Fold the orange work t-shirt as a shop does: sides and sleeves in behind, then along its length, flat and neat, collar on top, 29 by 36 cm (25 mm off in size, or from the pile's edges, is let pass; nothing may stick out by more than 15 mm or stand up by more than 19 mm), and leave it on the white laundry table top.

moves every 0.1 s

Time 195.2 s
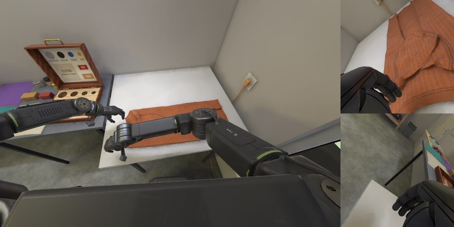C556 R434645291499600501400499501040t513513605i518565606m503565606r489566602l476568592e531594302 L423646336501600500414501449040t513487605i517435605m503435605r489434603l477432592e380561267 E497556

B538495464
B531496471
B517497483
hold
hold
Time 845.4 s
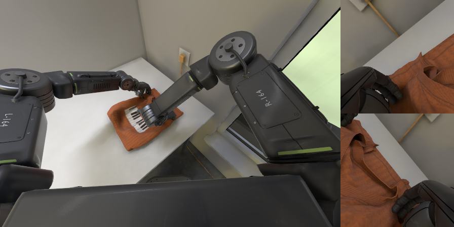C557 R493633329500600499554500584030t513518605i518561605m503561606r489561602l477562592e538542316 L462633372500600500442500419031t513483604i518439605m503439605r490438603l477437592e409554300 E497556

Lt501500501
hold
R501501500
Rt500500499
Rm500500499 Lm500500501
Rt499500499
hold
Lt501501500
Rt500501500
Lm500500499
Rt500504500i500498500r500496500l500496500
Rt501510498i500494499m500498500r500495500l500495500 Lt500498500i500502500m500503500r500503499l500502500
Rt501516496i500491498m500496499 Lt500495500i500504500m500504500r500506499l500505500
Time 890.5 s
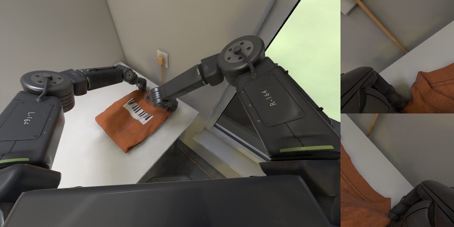C557 R497635348496600494555508583001t512530606i518545606m503543606r489538603l477540592e545544317 L455635384496600493453492412003t512474605i518458605m503458606r489461602l477460592e418559305 E497556

Ri500494499m501498499 Lt503475491i499510496m501505497
R501501500i500494498 Lm501506497
Rt501513497i500497499m501496498
Rt502520494i499494497m500494497 Lt503476491i498511495
Rt503526490i499491496m500492496
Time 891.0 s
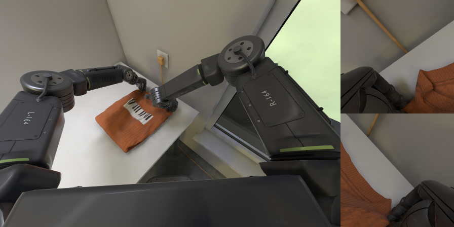C557 R497635348496600493555508583000t512530606i518543606m503543606r489538602l477540592e545544317 L455635384496600493453492412000t512471605i520459605m504458606r489461602l477460592e418559305 E497556

Rt503526490
L501502498i495509496
hold
hold
Li495509496m499507497
hold
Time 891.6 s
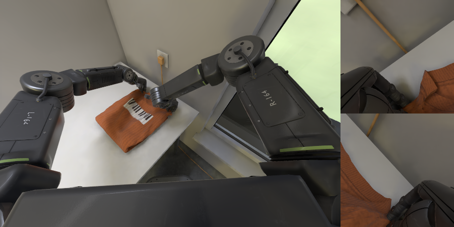C557 R497635348496600493555508583000t512531606i519543606m501543606r489538602l477540592e545544317 L455635384496600493452492412000t512471605i520459605m503458606r489461602l477460592e418559305 E497556

hold
Li497511495
R500502499 Lt504476491
hold
R501501499
hold
L500503499
hold
hold
R500501500 L500502498
hold
hold
L500502499
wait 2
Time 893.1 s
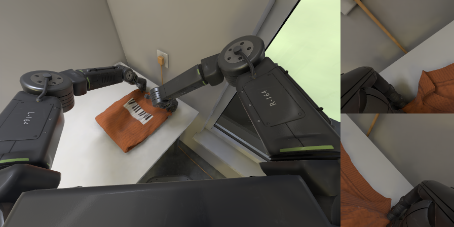C557 R497635348496600493555508583000t512532606i520543606m501543606r489538602l477540592e545544317 L455635384496600493452492412000t511471605i518458605m502458606r489461602l477460592e418559305 E497556

hold
R500499499499500501500 L500500498
R500496499498499502500 L500497498499500501500
R500492499497499502500 L500493498
R500489499497498502500 L500489498499500501500
R501486499496498503500 L500486498
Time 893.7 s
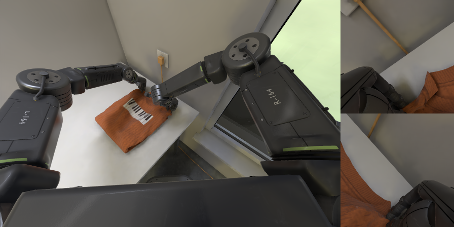C557 R497632347493599490554512584000t514534606i520544606m501543607r489538602l477540592e547543317 L455633383495600492453491412000t511471605i518458605m502458606r489461602l477460592e418557304 E497556

R501485499495498503500 L499484498499500501500
R501484499495498503500 L500485498
R500485499495498503500i497488495m503492496 L500485498498500501500
R500486499495498503500 L500485498
R500487499496499503500 L500486498
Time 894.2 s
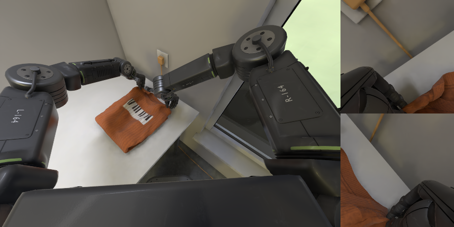C557 R496626347490598482550521584000t514534605i519545606m503543607r489538602l477540592e551539317 L455626383494599490453489413000t511471605i518458605m502458606r489461602l477460592e416554304 E497556

R500488499496499503500 L500488498499501500500
R501491499497499502500 L500490498
R501494499 L500493499
R501497499499500501500
hold
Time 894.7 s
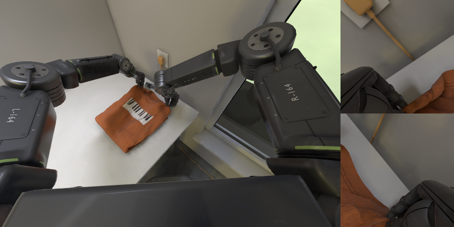C557 R496623347487597479549525583000t514535605i519545606m503543607r489538602l477540592e554538316 L454623383494599489452488413000t511471605i518458605m502458606r489461602l477460592e416552304 E497556

hold
hold
R500498499 L501497498
R501496499 L501495498
R501493500 L501493499
R502492500 L501493499
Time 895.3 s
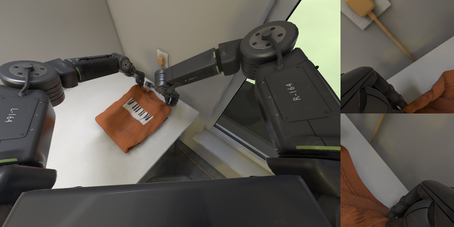C557 R496622347487597479549525583000t514535605i519545606m503543607r489538602l477540592e554537316 L454622383494599489452488413000t511471605i518458605m502458606r489461602l477460592e416552304 E497556

R502492501 L501492500
R502492501 L502491500
R503492502 L502491501
R503492502 L503492501
R504493503 L503493501500499501500
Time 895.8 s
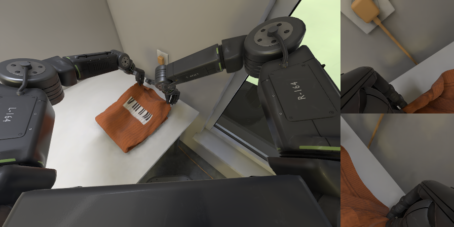C557 R497619348487597479549525583000t514535605i519545606m503543607r489538602l477540592e556535316 L455619384494599489452488413000t511471605i518458605m502458606r489461602l477460592e416550304 E497556

R504494503 L504493501
R504495504 L504494502
R504496504 L505495502
R504497505 L505496503
R505497505 L505497504
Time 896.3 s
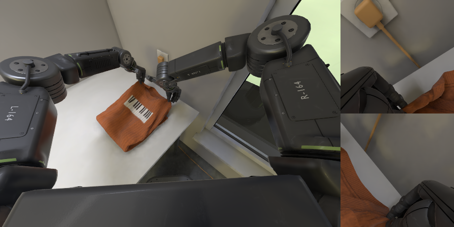C557 R499617350487597479549525583000t514535605i519545606m503543607r489538602l477540592e557535316 L457617385494599489453487413000t511471605i518458605m502458606r489461602l477460592e418550305 E497556

R506498505 L505497504
R506498505 L506498504
R506498505 L506498504
R506498504 L505498504
R506499504 L505498504
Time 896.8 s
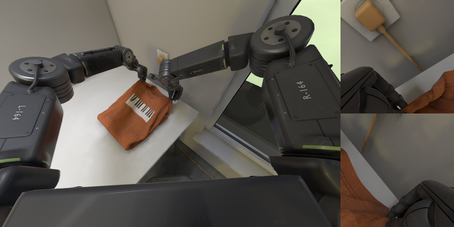C557 R501616353487597479549525583000t514535605i519545606m503543607r489538602l477540592e558535316 L458617388494599489453487413000t511471605i518458605m502458606r489461602l477460592e421551306 E497556

R505499503 L504499503
R503499502 L503499501
L501499500
hold
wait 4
R501502499501500499500 L501501499
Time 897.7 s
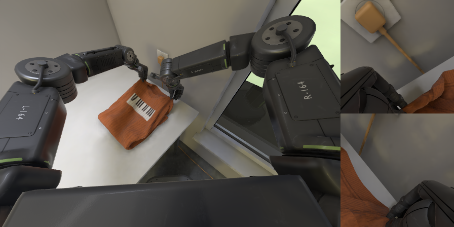C557 R502616354487597479549525583000t514535605i519545606m503543607r489538602l477540592e559535315 L459616389494599489453487413000t511471605i518458605m502458606r489461602l477460592e423551307 E497556

R502504500 L502504499
R502507500502500499500 L502506500501501499500e506504502
R503508500503500499500 L502508500
R503509500503500498500 L502508501
R503510500503501498500 L502510500
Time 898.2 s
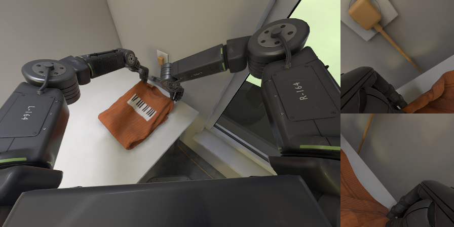C557 R503620354489598482550521584000t514535605i519545606m503543607r489538602l477540592e558536316 L460620390494599490452489413000t511471605i518458605m502458606r489461602l477460592e424553307 E497556

R502511500504501498500 L502511500501500500500
R502513500504501498500 L501512499501500499500
R501513499504501497500 L501512499
R501513499504501497500 L501512499501500499500
R500513499504501498500 L501513498
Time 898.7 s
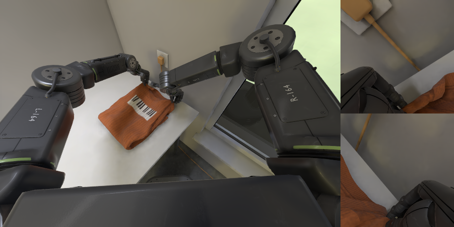C557 R503626355493599487552514584000t514535605i519545606m503543607r489538602l477540592e555539316 L460626390496599491452490413000t511471605i518458605m502458606r489461602l477460592e426557307 E497556

R501513499503501498500 L500512498502500500500
R500512498503501498500 L500512498
R500511498503502498500 L500511498
R500511498 L500510498
R500510498502501499500 L500509498501500499500
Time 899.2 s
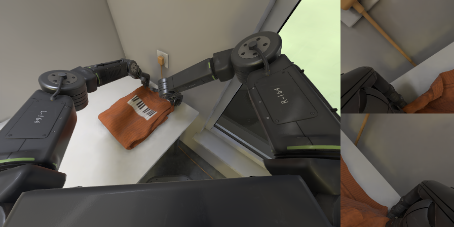C557 R503631355495600491554510584000t514534605i519545606m503543607r489538602l477540592e552542317 L460631390496600492452491413000t511471605i518458605m502458606r489461602l477460592e426560307 E497556

R500509498502501499500 L500508497
R500507498502501499500 L500507497
hold
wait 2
R500500499
hold
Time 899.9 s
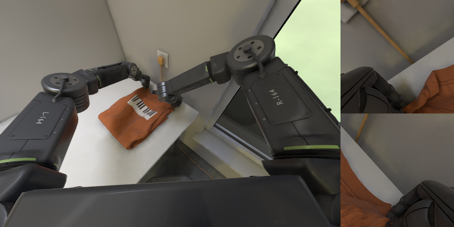C557 R503634354496600493555508583000t514535605i519545606m503543607r489538602l477540592e551544317 L460633390496600493452492413000t511471605i518458605m502458606r489461602l477460592e426562307 E497556

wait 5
R501499500
R502499500t500515494i498493497m500496497r500504500l499504501
R503500501t499499498i499505499m500508499r498516502l498514501
R503500501t499485499i499517500m500516499r498522501l499519500
R503500502t499482499i499515499m500518499r499520501l500518499
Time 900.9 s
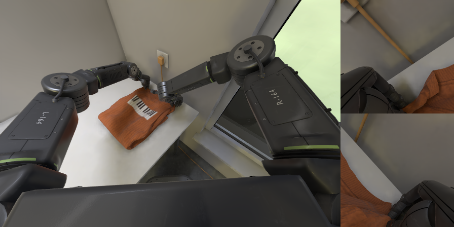C557 R503634355496600493555508583005t513532604i518550606m503550606r488551604l475551593e551544317 L460633390496600493452492413000t511471605i518458605m502458606r489461602l477460592e426562307 E497556

R503499502t499482500i499513499m500513499r501510499l501510499
R503499502t499492500i499505500r502504498l501507499 L500499498
R503499501m500501500
R503500501l501502500
R503500501i500499500
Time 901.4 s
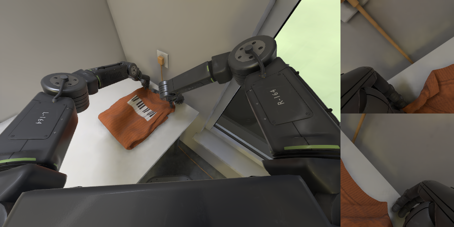C557 R505634356496600493555508583033t512516604i517562606m503562605r489562602l476564592e552544317 L460633390496600493452492413000t511471605i518458605m502458606r489461602l477460592e426562307 E497556

R503500501e506506500
R502499501e505510501
hold
hold
hold
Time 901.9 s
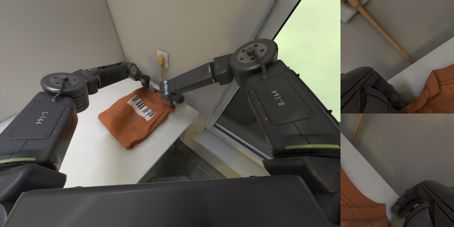C557 R505634357496600493555508583033t512516604i517562606m503562605r489562602l477563592e554546317 L460633390496600493452492413000t511471605i518458605m502458606r489461602l477460592e426562307 E497556

hold
R501495499
R501491499500500501500
R501487498
R501485498499500501500
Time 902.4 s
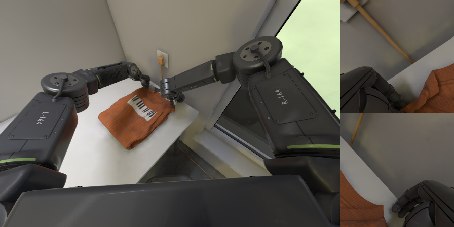C557 R505631357495600493555508583033t512516604i517562606m503562605r489562602l477563592e555545317 L460633390496600493452492413000t511471605i518458605m502458606r489461602l477460592e426562307 E497556

R502484498499501501500
R502484498498501502500
R501485496497500502500
R500485493495500503500
R498487490494500504500
